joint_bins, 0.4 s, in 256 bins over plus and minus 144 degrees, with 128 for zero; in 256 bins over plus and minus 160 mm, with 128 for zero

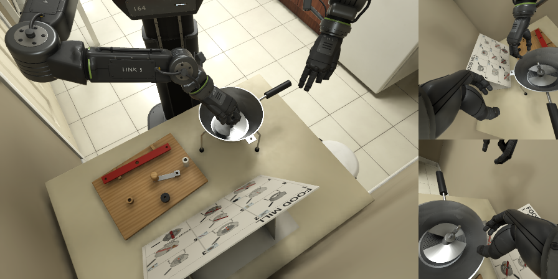R joints 91 12 -102 104 60 -46 47, 437 138 207, 0 6 -100, 52 86 5, 31, tips 13 17 105, 20 61 106, 5 61 106, -8 33 53, -18 33 49. L joints 110 95 -101 123 96 -62 -4, 416 348 305, 0 0 -100, -85 53 0, 36, tips 12 -15 105, 20 -64 105, 5 -64 106, -8 -34 56, -18 -33 50. Torso joints 802. Base. Camera 849 50 857, -47 5 -88, 13 99 -1

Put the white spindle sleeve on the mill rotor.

123 134 126 127 120 129 132 100 128 128 128 128 128 128 128 128 128 128 128 129 128 128 128 128 128 128 128 128 128 128 115 128 128 128 128 128 128 128 128 128 128 128 128 128 128 128 128 128 128 128
